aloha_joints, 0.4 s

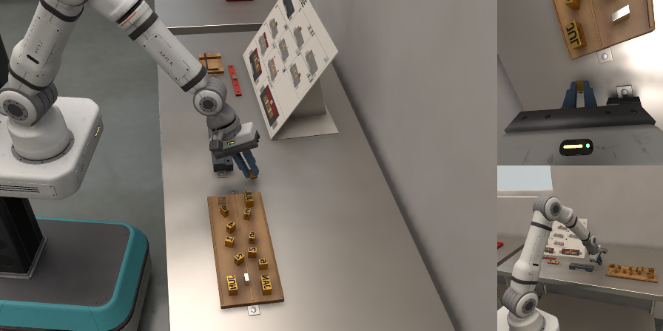R joints 10 25 112 -13 15 -86, 636 -120 29, 45 -14 -88, -89 1 -45, 12. Torso joints 406. Base. Camera 663 -1051 955, -3 72 -70, 100 6 3
[0.182, 0.440, 1.953, -0.232, 0.268, -1.500, 0.11, 0.406, 0.000, 0.000, 0.000]

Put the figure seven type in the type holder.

[0.266, 0.447, 1.940, 0.563, 0.338, -2.113, 0.00, 0.406, 0.000, 0.000, 0.000]
